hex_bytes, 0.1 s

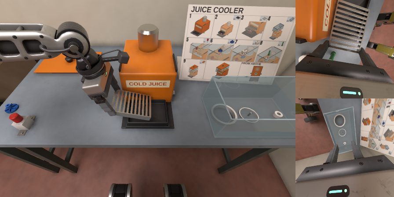R 340 98 252, 0 99 16, -2 -16 99, 40. L -111 349 280, 23 97 0, 1 0 -100, 93. Base. Head 0 51. Camera 445, 0 78 63, 100 0 0

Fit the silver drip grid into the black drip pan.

800800800800800800A277ED80681A81180B7F5467800800800800800
